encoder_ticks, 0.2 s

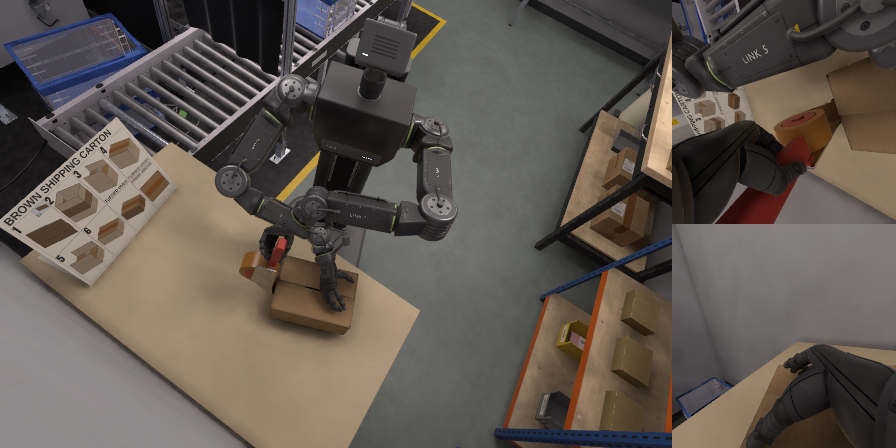R joints 62 23 -96 103 -8 -47 139, 512 108 901, 19 77 -61, 98 -10 18, 81, tips 18 -11 102, 18 88 105, 3 90 105, -11 90 102, -21 80 89. L joints 99 10 -97 99 67 -55 -47, 523 -122 1046, 84 -2 -54, 37 75 55, 9, tips 27 -31 102, 15 -58 106, 3 -48 104, -10 -44 101, -23 -47 92. Torso joints 727. Base. Camera 898 -32 1972, -50 4 -87, -23 96 18
2750,2312,959,3222,1955,1516,3624,81,18,-11,102,18,88,105,3,90,105,-11,90,102,-21,80,89,3178,2165,945,3176,2806,1420,1517,9,27,-31,102,15,-58,106,3,-48,104,-10,-44,101,-23,-47,92,727,0,0,2048

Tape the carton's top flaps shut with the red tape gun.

2745,2308,958,3214,1950,1520,3626,72,10,-6,102,17,90,104,3,90,105,-11,90,102,-24,74,91,3186,2163,944,3173,2821,1406,1504,1,12,-64,81,16,-26,91,4,-42,101,-10,-42,101,-23,-47,92,727,0,0,2048
